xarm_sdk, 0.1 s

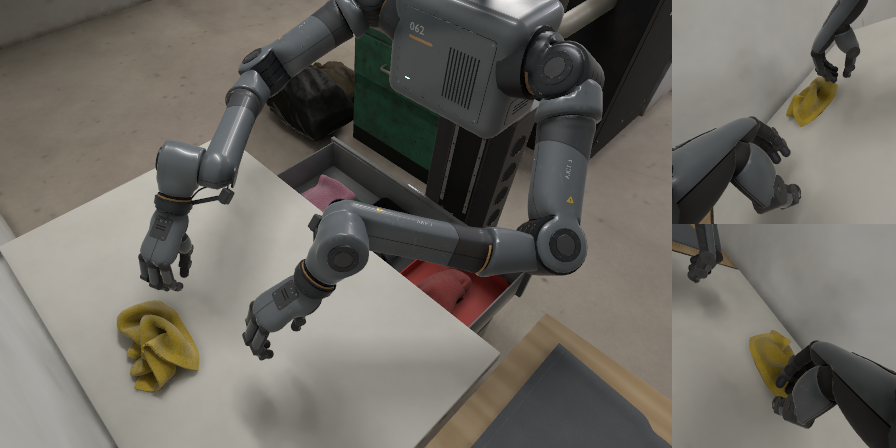R 718 -108 206, 0 0 -100, 92 39 0, 11, tips 17 34 122, 25 62 124, 6 62 124, -14 63 121. L 661 125 235, 1 -1 -100, -94 34 -1, 40, tips 17 -18 123, 26 -75 124, 6 -75 124, -15 -76 121. Base. Camera 872 490 953, -46 -49 -74, -73 69 0
right.set_servo_cartesian([717.9, -108.5, 206.1, -179.8, 0.1, 113.2])
right.set_gripper_position(101)
right.move_thumb(16.9, 34.2, 122.3)
right.move_index(24.9, 61.9, 123.8)
right.move_middle(5.6, 62.4, 124.1)
right.move_ring(-14.0, 63.4, 121.1)
left.set_servo_cartesian([660.7, 125.4, 235.0, -179.6, -0.2, -110.0])
left.set_gripper_position(354)
left.move_thumb(16.9, -18.3, 123.2)
left.move_index(26.1, -74.7, 124.3)
left.move_middle(5.6, -75.0, 124.4)
left.move_ring(-15.2, -75.8, 121.2)
base.move(0.0, 0.0, 0.0)

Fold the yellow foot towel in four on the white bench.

right.set_servo_cartesian([719.1, -107.5, 204.9, -179.9, 0.1, 113.2])
right.set_gripper_position(147)
right.move_thumb(16.8, 30.8, 122.9)
right.move_index(24.6, 63.5, 124.1)
right.move_middle(5.6, 62.8, 124.4)
right.move_ring(-14.3, 63.1, 121.1)
left.set_servo_cartesian([660.8, 125.6, 234.8, -179.6, -0.3, -109.9])
left.set_gripper_position(356)
left.move_thumb(17.0, -17.9, 123.3)
left.move_index(26.2, -74.7, 124.3)
left.move_middle(5.6, -74.5, 124.4)
left.move_ring(-15.2, -75.6, 121.2)
